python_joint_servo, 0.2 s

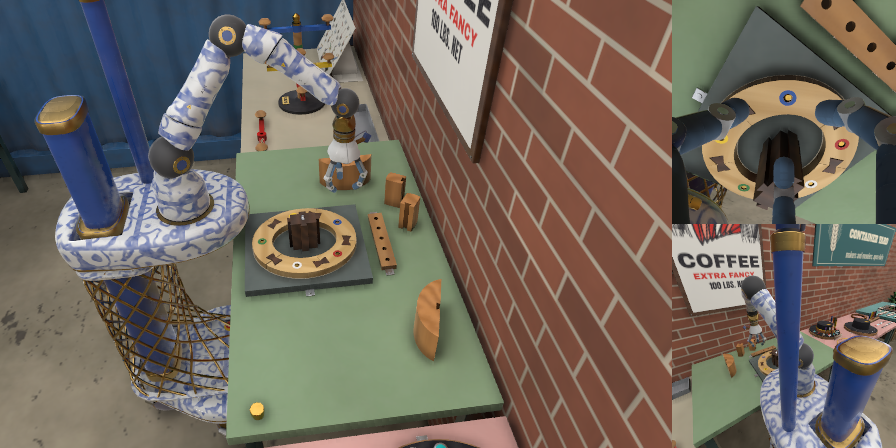R joints -35 34 -42 103 25 55 66, 511 20 174, -3 -3 -100, 11 -99 2, 57, tips 0 -38 146, 30 18 146, -31 18 146. Torso joints 584. Base. Camera 355 -1145 1068, 8 74 -67, 99 -13 -2
arm.servo_j([-0.613, 0.592, -0.737, 1.792, 0.439, 0.964, 1.157])
arm.gripper.move(0.057)
arm.move_thumb(0.000, -0.038, 0.146)
arm.move_index(0.030, 0.018, 0.146)
arm.move_middle(-0.031, 0.018, 0.146)
torso.move(0.584)
base.move(0.000, 0.000, 0.000)

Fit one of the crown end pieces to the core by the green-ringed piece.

arm.servo_j([-0.609, 0.702, -0.748, 1.635, 0.521, 1.035, 1.388])
arm.gripper.move(0.067)
arm.move_thumb(0.000, -0.042, 0.147)
arm.move_index(0.036, 0.021, 0.146)
arm.move_middle(-0.036, 0.021, 0.147)
